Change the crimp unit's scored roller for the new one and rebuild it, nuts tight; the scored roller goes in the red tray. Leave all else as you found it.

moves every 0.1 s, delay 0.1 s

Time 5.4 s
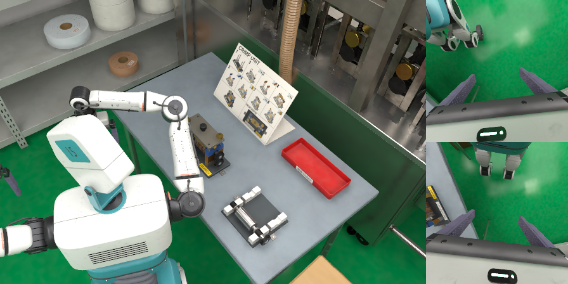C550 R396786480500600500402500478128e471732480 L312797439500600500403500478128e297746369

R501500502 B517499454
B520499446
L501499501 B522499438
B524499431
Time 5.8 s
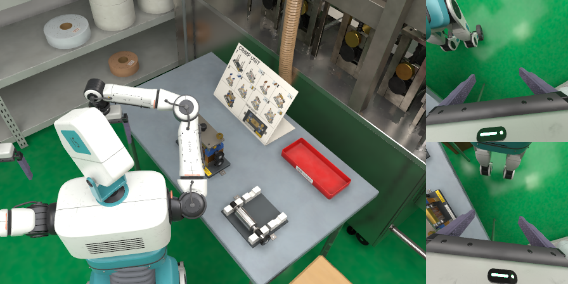C550 R409786492500600500400500493128e484732480 L319798463500600500400500492128e294745399

L500500501 B526498427
R501500500 B527498423
B528498421
B528498421
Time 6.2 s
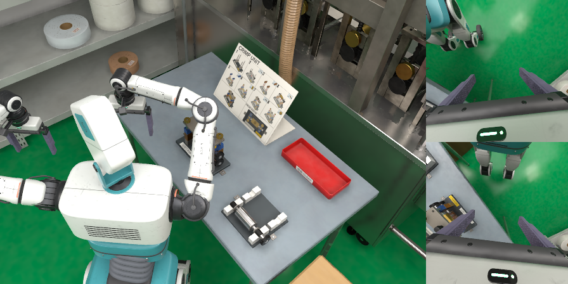C550 R430786504500600500401500515128e501732476 L337798497500600500401500515128e298745441

B527498422
B526498424
B525498429
B523498434
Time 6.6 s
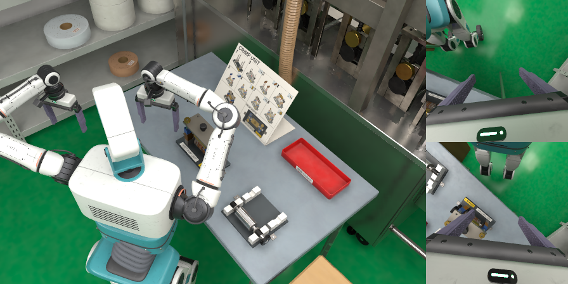C550 R455786512500600500407500538128e517732468 L362798526500600500407500537128e311745480

B521499441
B518499449
B515500458
B511500468
